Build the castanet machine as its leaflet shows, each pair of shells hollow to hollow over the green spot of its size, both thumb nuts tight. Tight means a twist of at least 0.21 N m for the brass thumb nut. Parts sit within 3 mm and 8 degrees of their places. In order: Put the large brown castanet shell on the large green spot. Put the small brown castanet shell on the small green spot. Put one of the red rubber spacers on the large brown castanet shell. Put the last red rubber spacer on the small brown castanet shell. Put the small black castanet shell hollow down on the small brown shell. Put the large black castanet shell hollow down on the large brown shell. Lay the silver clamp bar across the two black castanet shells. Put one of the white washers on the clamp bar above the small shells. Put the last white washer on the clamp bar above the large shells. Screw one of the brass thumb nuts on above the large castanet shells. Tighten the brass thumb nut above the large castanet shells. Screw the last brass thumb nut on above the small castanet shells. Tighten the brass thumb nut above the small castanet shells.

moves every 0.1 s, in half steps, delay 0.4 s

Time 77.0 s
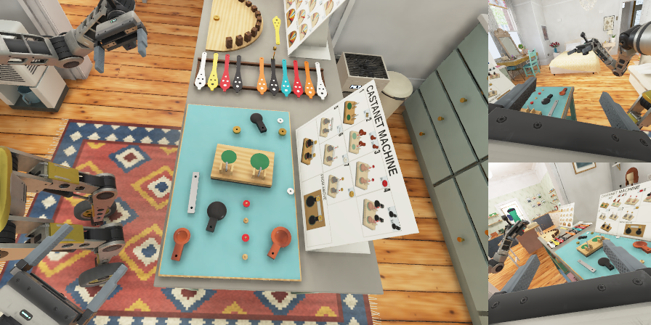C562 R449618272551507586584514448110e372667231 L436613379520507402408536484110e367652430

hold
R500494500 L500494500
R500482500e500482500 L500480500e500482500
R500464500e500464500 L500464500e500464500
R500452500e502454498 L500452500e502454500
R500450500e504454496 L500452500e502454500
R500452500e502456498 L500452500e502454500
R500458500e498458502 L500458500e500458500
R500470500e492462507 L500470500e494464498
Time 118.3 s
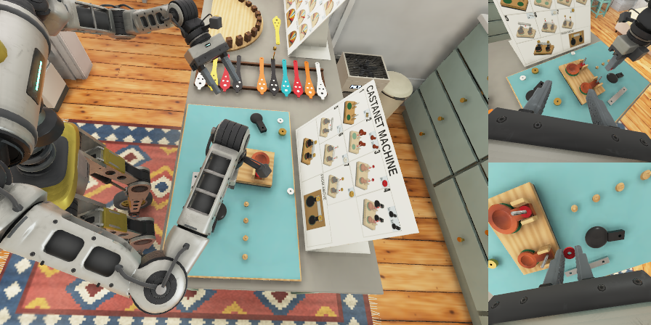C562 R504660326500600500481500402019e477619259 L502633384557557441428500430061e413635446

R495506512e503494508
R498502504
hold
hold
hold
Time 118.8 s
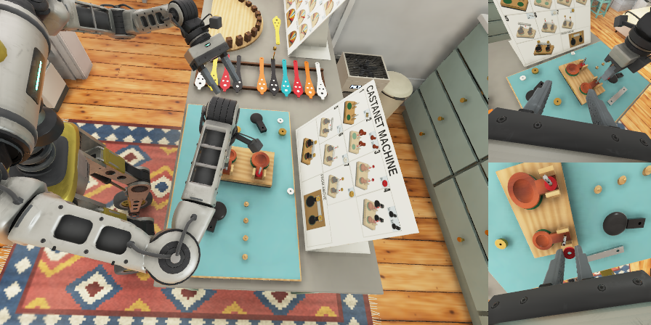C562 R500659338500600500488500401019e481616269 L502633384557557441428500430061e413634446

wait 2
R510502503
R516504505
R516506507
R512506505
R508506501
R504506500
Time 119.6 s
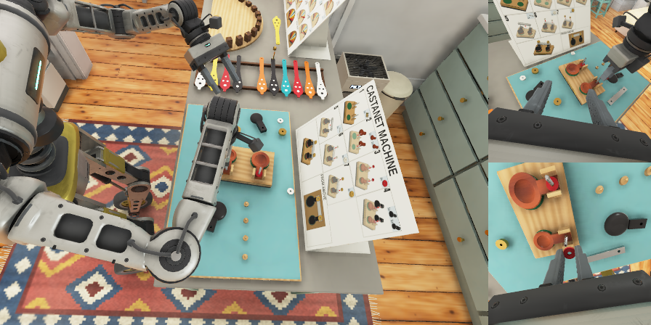C562 R501660338500600500488500401019e481615269 L502633384557557441428500430061e413634446

R500508500
R498508500
R500506500
R500506500
hold
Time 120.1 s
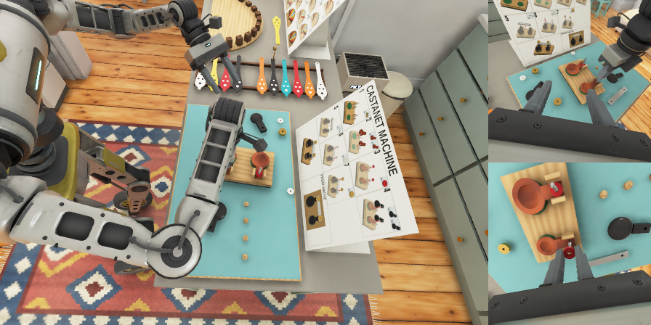C562 R503661339500600500488500401019e482615271 L502633384557557441428500430061e413634446

R500502500
hold
hold
R500514500
R500528500
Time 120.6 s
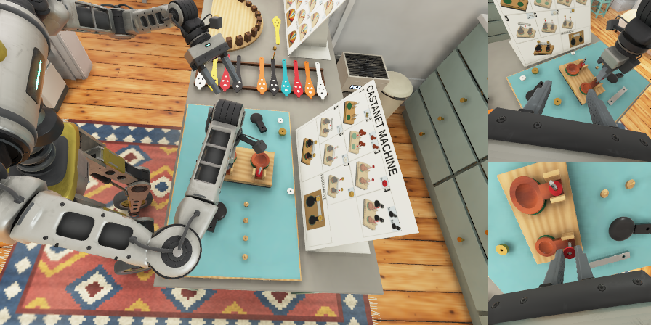C562 R503663339500600500488500401019e481616271 L502633384557557441428500430061e413634446

R500536500
R500534500
R500530500
R500522500
R500512500
hold
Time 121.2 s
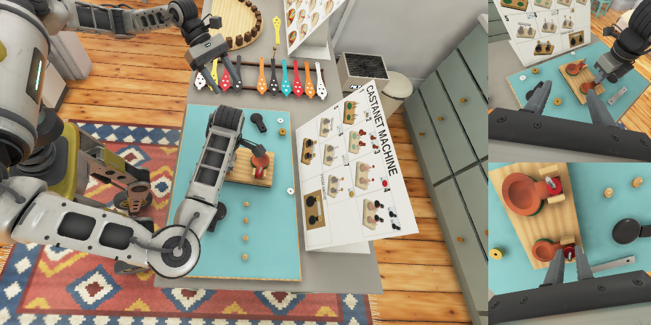C562 R503669339500600500488500401019e481618271 L502633384557557441428500430061e413634446

hold
R500500500500500500515
R500500500500500500507
hold
hold
hold
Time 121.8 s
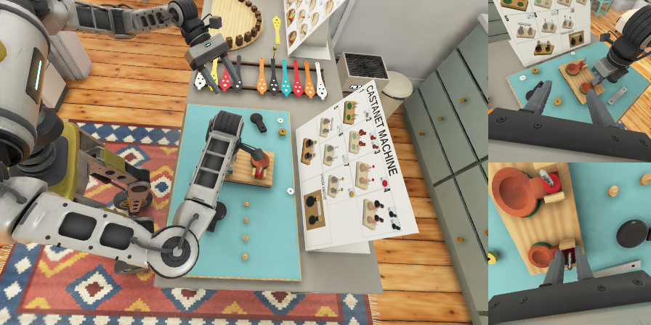C562 R503672339500600500488500401019e480620271 L502633384557557441428500430061e413634446

hold
R500482500 L510514505
R500460498 L521530509500496500500
R507442490500496496500 L535548516500494500500
R518434477499492488500 L545560521500492500500
R535444458500478470500 L553572523500490500500
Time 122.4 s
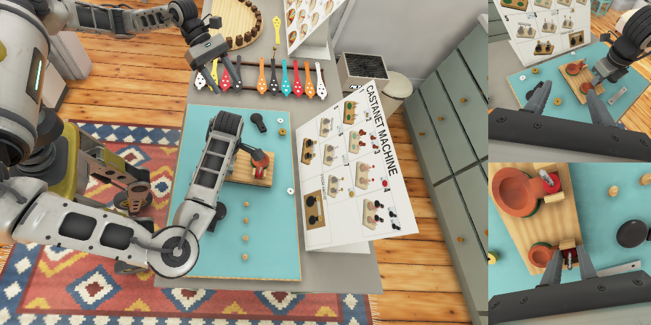C562 R503672339500600500488500401026e480620271 L502634385557557441428500430061e413634446

R548460441499464454500 L556580526500490500500
R557474431504458444500 L560582528500490500500
R559478432508458442500 L560580528500490500500
R556482433512458443500 L552572525502490500500
R554480435516458445500 L543560521502490500500
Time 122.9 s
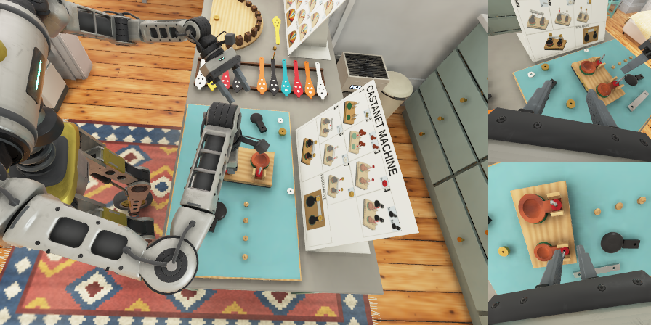C562 R508658332516599501500501400026e481613265 L513649390561557445433500426061e414638443

R548482441519460449500 L525548512
R541482449521464455500 L510538505500496498500
R533484458518472465500 L502524502
R524486469516478475500 L500508502500498500500
R515492483509488487500
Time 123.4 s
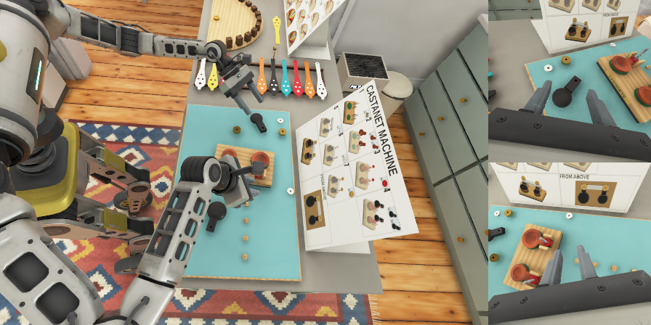C562 R523652314559577524538500408026e467609237 L527668396565558450439500421061e420641435

hold
hold
hold
hold
hold
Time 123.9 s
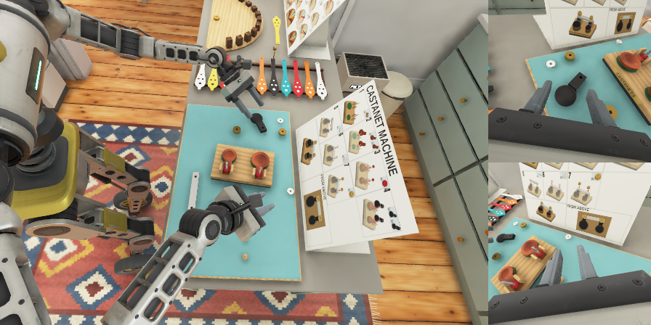C562 R529649306568558546556500417026e452604223 L527672396566557451440500420061e420643433

L502500500
hold
hold
L500500498
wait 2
L504510496
L510522495
L510530495
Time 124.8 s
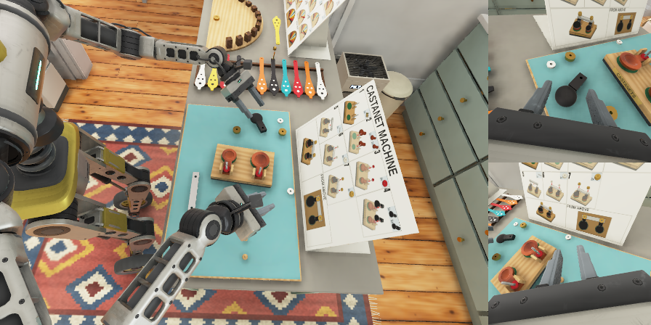C562 R529649306568558545556500417026e452604223 L527672396566557451440500420061e420643433

L508530497
L504526496
L502518498
L500510500
hold
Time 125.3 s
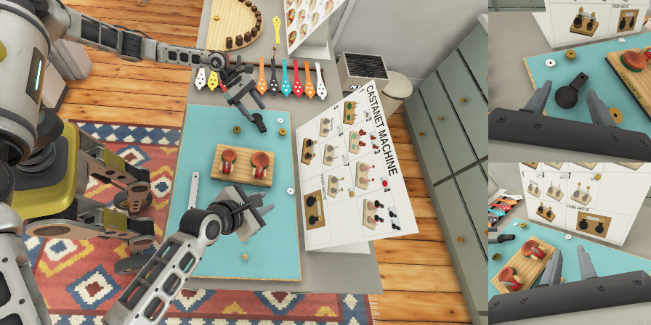C562 R529649306568558545556500417026e452604223 L529676395566557451440500420061e421643431

hold
L502500500500500500476
hold
hold
hold
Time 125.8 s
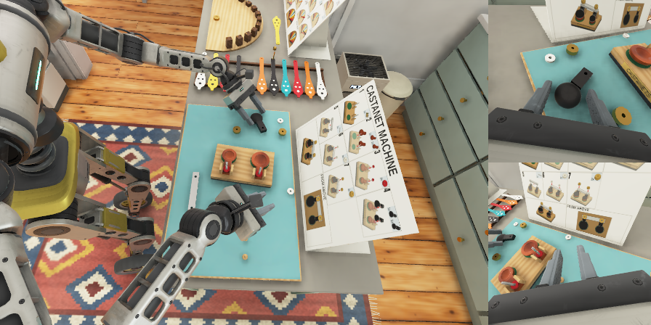C562 R529649306568558545556500417026e452604223 L530680395566557451440500420061e422644429

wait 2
L498482500
L498462496500502500500
L495446486500506500500
L486440471500510500500e501494508
L475440446500520500500
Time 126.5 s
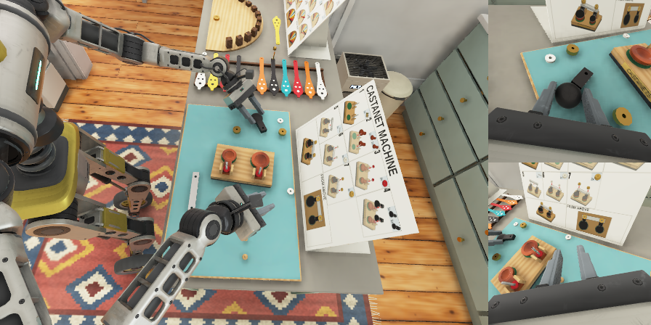C562 R529649306568558545556500417026e452604223 L530680395566557451440500420045e422644429

L465446424500530500500
L460456409500534500500
L456468403498536500500
L456472405498536500500
L458476411500534500500
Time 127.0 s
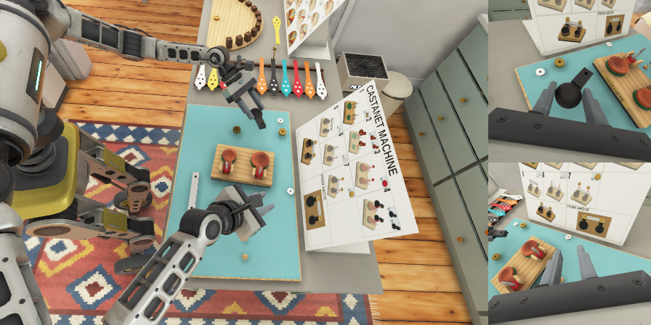C562 R529649306568558545556500417026e452604223 L527667388561557446434500425045e423642432

L463482421500528500500
L470490436500522500500
L479498455500516500500
L486506471500510500500
L493506486
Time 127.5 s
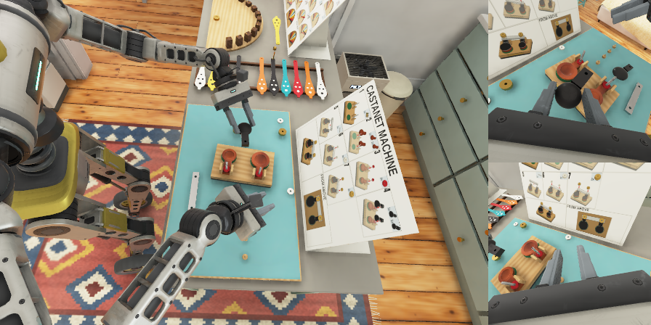C562 R529649306568558545556500417026e452604223 L515657364542557429414500449045e427641429

hold
hold
hold
hold
hold
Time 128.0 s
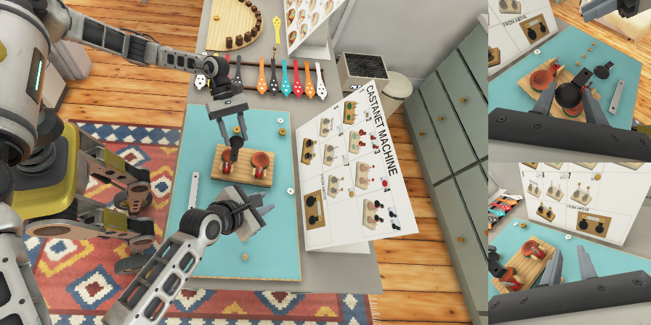C562 R529649306568558545556500417026e452604223 L510657353532557425408500461045e429641425

hold
L500502502
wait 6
L488500493
L477502486500502500500
L477504486
L483504489
L490506493
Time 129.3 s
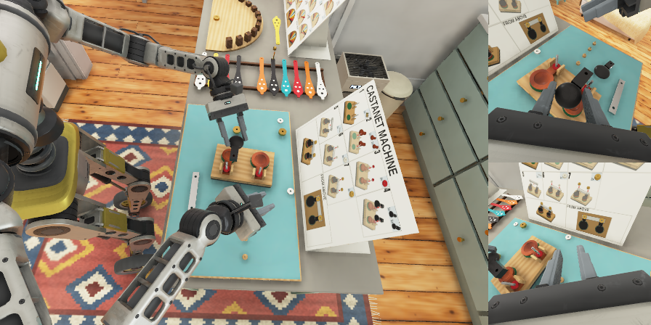C562 R529649306568558545556500417026e452604223 L510657353532557425408500461045e429642425

L496508498
L500506500
L500506500
L500506500
L500508500
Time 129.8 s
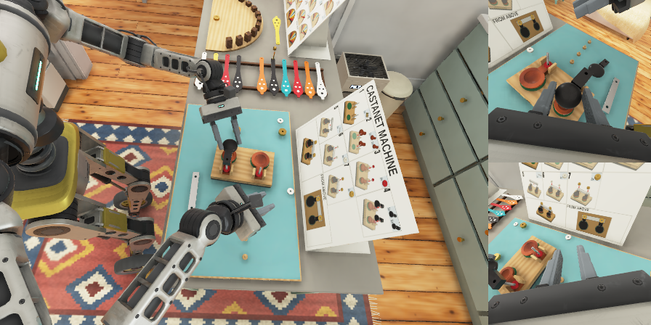C562 R529649306568558545556500417026e452604223 L505658350532557424408500461045e427643426

hold
hold
hold
L500512500
L500524500
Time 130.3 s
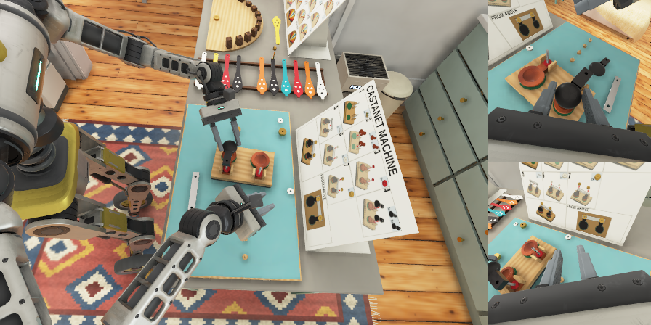C562 R529649306568558545556500417026e452604223 L505660350532557424408500462045e426644426

L500534500
L500534500
L500528500
L500518500
L498510500
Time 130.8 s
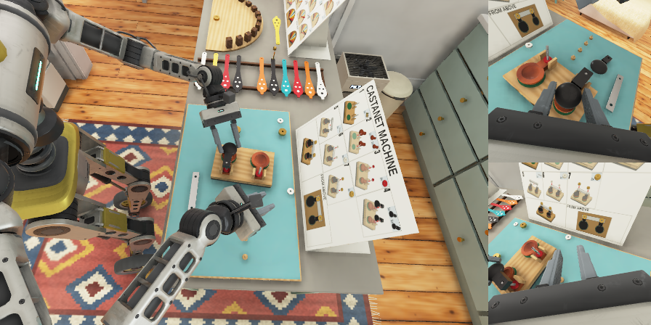C562 R529649306568558545556500417026e452604223 L506664350532557424408500461045e426644425

hold
hold
hold
L502500500500500500514
L502500500500500500509
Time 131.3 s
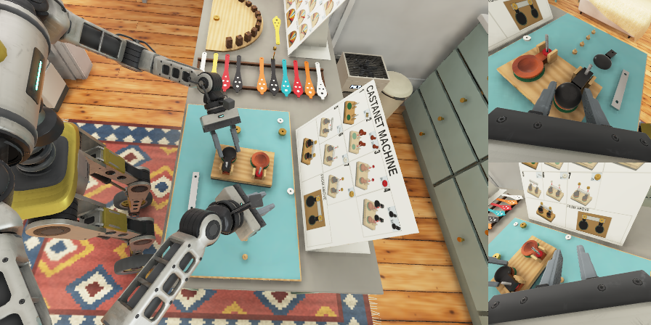C562 R529649306568558545556500417026e452604223 L505669350532557424408500462045e424646424

hold
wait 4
Re494516500
Re490526499
Re488530499
Re488532501
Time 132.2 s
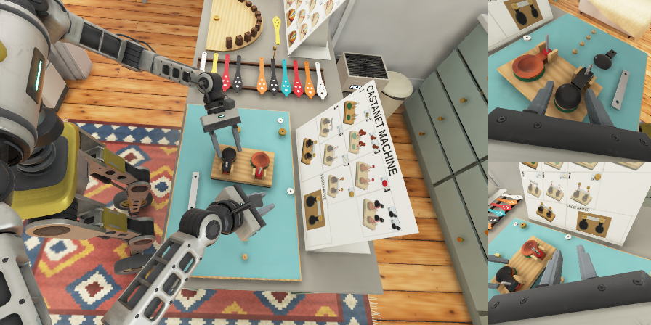C562 R529649306568558545556500417026e452604223 L506669350532557424408500462054e424646424

Re488536505
R500500500e486538505
Re486540507
Re485546511
R500500500500500498500e483550515
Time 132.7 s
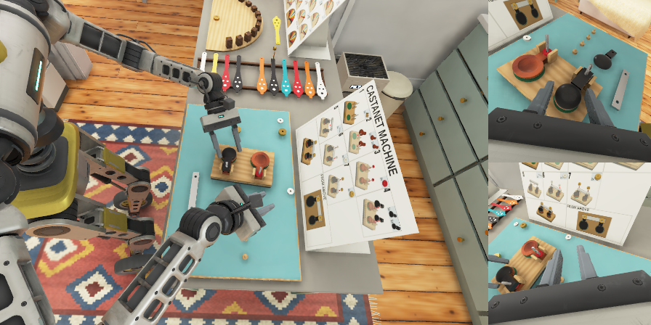C562 R529649306568558546556500417026e450610223 L506669350532557424408500462054e424646424

Re483554519
Re482556525
Re482560531
R500500500500500500500e481564539
Re481566545
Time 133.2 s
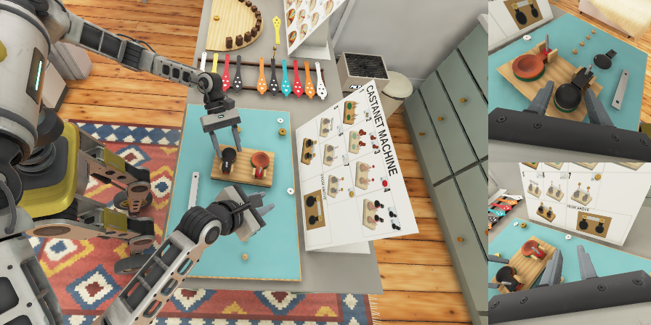C562 R529649306568557546556500417026e446622226 L506669350532557424408500462054e424646424

Re481564551
Re487544541
hold
hold
hold
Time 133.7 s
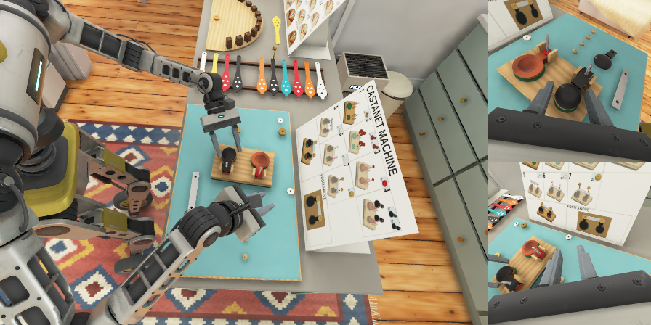C562 R529649306568557546556500417026e441638234 L506669350532557424408500462054e424646424

R500500500
R498502500 L500498500
R488508501500496500500 L498484500
R474514502500492502540 L498466504
R458524503500488502540 L495450514500498500500e501492514
R448532503500484502536 L490442527500496500500e494490524
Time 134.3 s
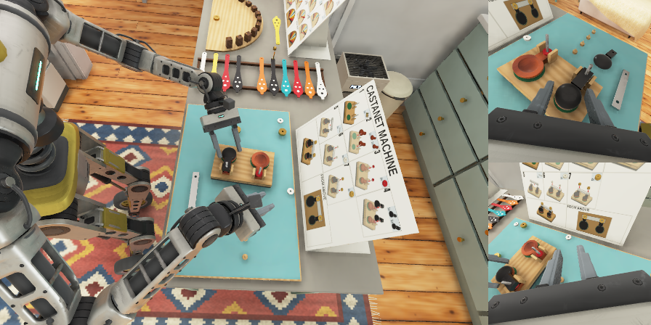C562 R529649306568557546556500417026e439644239 L506669350532557424408500462054e424646424

R434540504498480502500 L481446553500494500500
R424544505498478500500 L471456574500492500500
R422546505498476500500 L466470588500490500500
R424546505498476502500 L464480592498488500500
R434542504498480502500 L464486594498488502500
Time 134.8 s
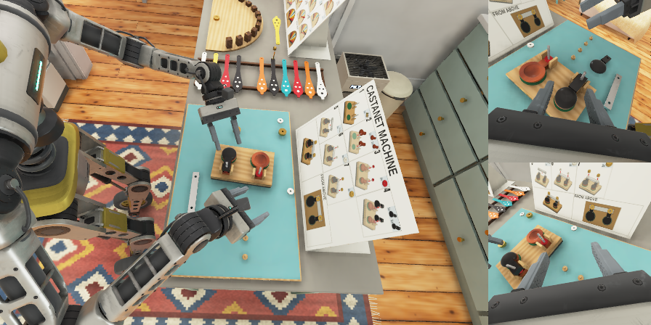C562 R521654307563558551563501422073e433642235 L504660353533557425408500460054e424644427

R446538503500484502500 L464488594500490502500
R468534502500488502500 L466488586500490500500
R486532501500492502500 L471490576500490500500
R498520500 L476492563500492500500
R500508500500498500500 L481494547500496500500
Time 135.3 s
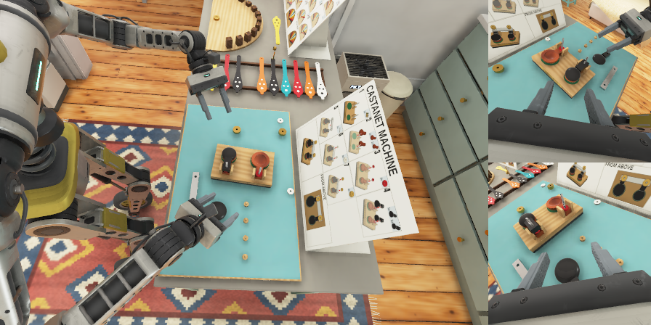C562 R501666308551560562577500436073e419636226 L496652376540557428413500451054e410640443

L490498527500498500500
hold
hold
hold
R504510504
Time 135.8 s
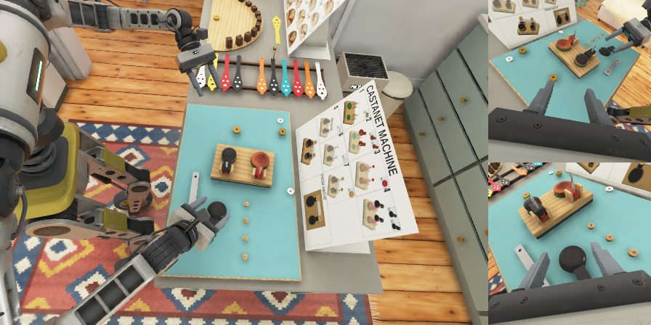C562 R497672308547560565581500442073e418634224 L488649395545557432417500445054e396634453

R505522508
R505528508
R504530506498500500500
R504526504
R502518502
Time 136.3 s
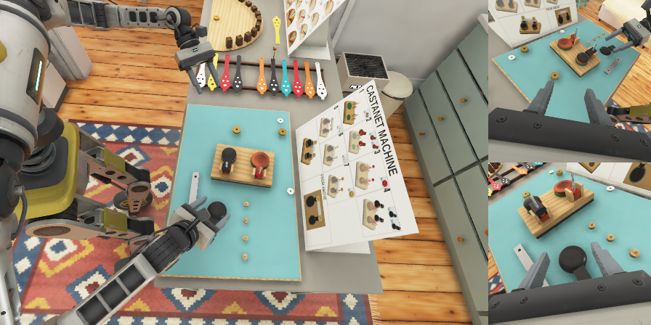C562 R497673309547560565581500442073e418635225 L488649396546557432417500444054e395633453

R500510500
hold
hold
R500500500500500500476
hold
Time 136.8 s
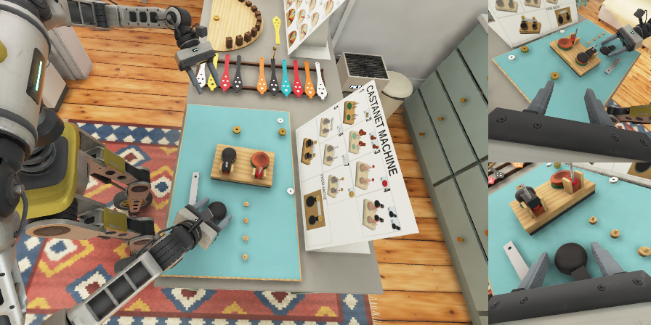C562 R498680310547560565581500442073e418639228 L488649396546557432417500444054e395633453

hold
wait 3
R500484502
R502464502
R509448509
R521438519500498500500
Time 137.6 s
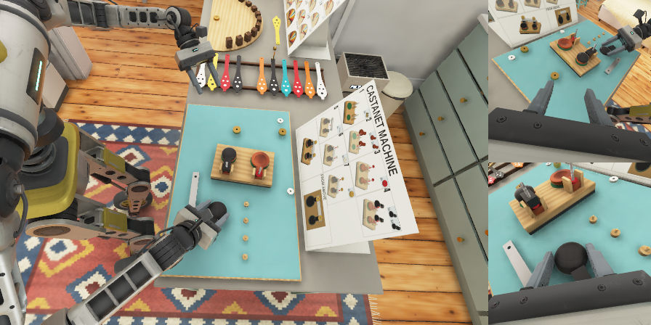C562 R498680310547560565581500442056e418639228 L488649396546557432417500444054e395633453

R538436535500494500500 L500500500
R553442550500492500500
R564452558500492500500
R570460563500492500500
R572464565502492500500
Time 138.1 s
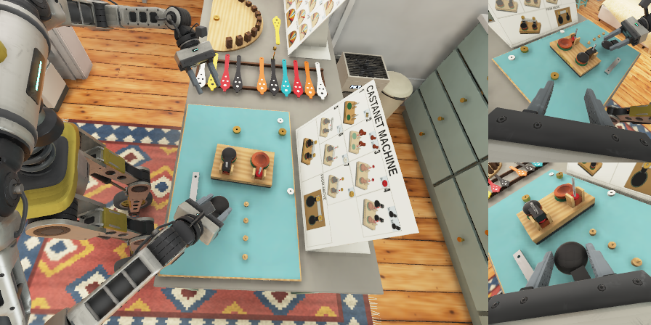C562 R500670312546560565581500442056e422638228 L488649396546557432417500444054e395633453

R570466567502492500500
R568470565500492500500
R566476560500492500500
R557492550500494498500
R545508541500496498500
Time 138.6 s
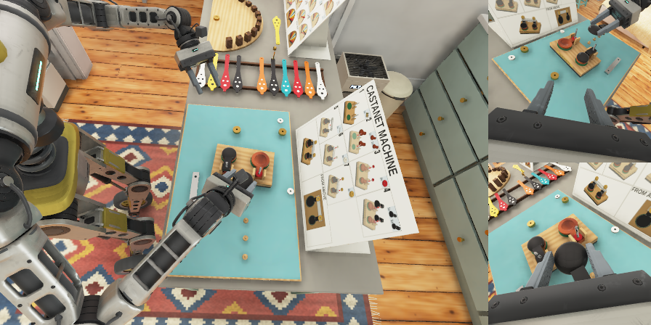C562 R517658327541560568586500448056e444643242 L488649396546557432417500444054e395633453

R529522524
R513524511500498500500
R502518502
R500506500
hold
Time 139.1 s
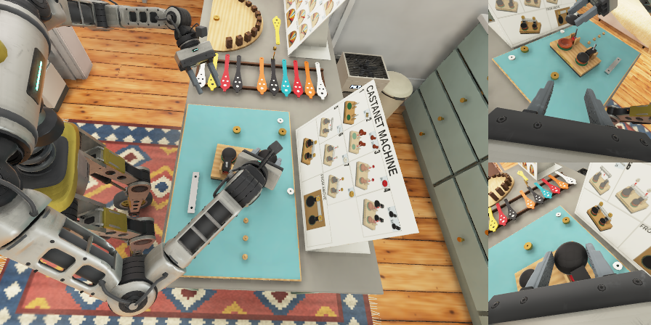C562 R533654342536561571589500454056e461642259 L488649396546557432417500444054e395633453

hold
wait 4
R487502515500498500500
R476502533500496500500
R476504535500494500500
R482504525
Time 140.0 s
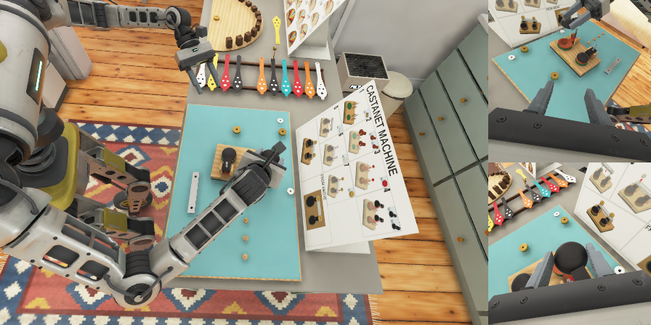C562 R535657344536561571589500455056e461642261 L488649396546557432417500444054e395633453

R491506513
R496508506
R498508500
R500508498
R500506498
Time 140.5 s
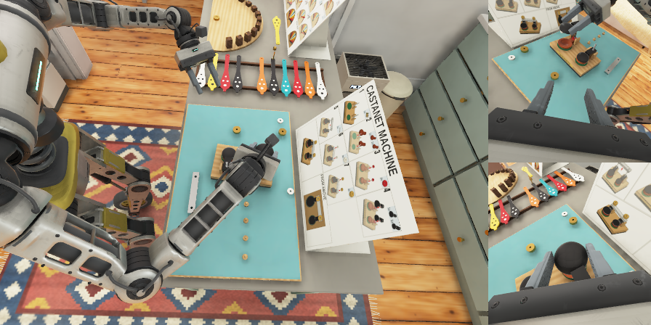C562 R531658350534561572591500458056e461643263 L488649396546557432417500444054e395633453

R500506500
hold
hold
hold
R500512500
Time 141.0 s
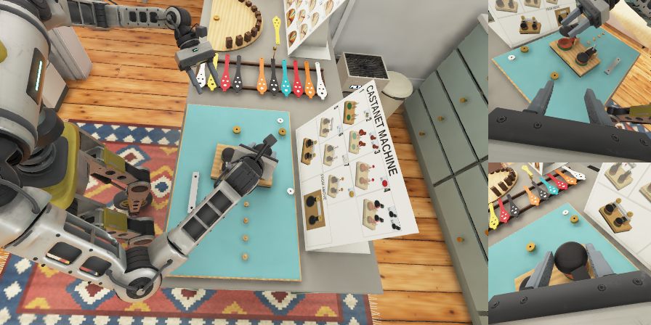C562 R530660350533560572591500458056e460644263 L488649396546557432417500444054e395633453

R500526500
R500534500
R500532500
R500528500
R500520500
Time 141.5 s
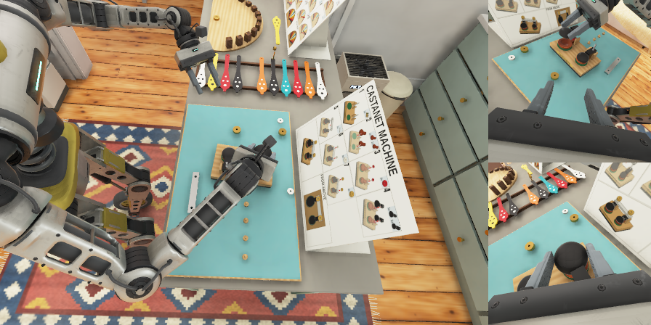C562 R530662350533561572591500458056e460644263 L488649396546557432417500444054e395633453

R500510500
hold
hold
R500500500500500500514
R500500500500500500510
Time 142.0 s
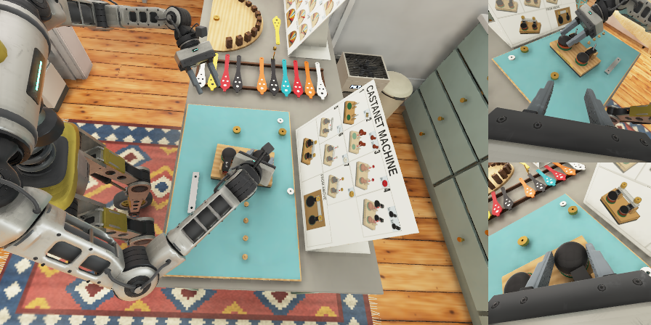C562 R530669350533560572591500458056e458646264 L488649396546557432417500444054e395633453

hold
hold
hold
hold
R500484500
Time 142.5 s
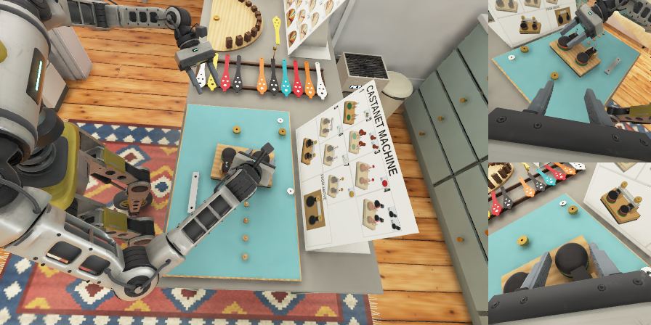C562 R530669350533561572591500458066e458646264 L488649396546557432417500444054e395633453

R498464500
R492446495e506492494
R483440487500498500500
R460446473498492500500
R436460460498484502469
R421486451496480502500
R415506444496480502500
